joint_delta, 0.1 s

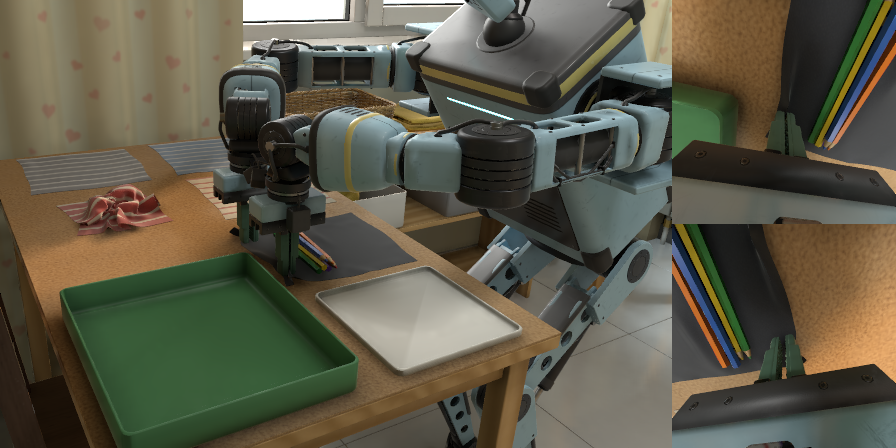R joints 125 29 -95 89 90 -84 -29, 569 -131 13, 0 1 -100, 100 -1 0, 7. L joints 124 9 -94 75 90 -86 -24, 568 6 13, 1 1 -100, -100 1 -1, 2. Torso joints 279. Base. Camera 1028 847 506, -50 -77 -40, -85 53 5

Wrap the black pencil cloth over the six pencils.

R499501497504497500504499 L499501498502497502501499
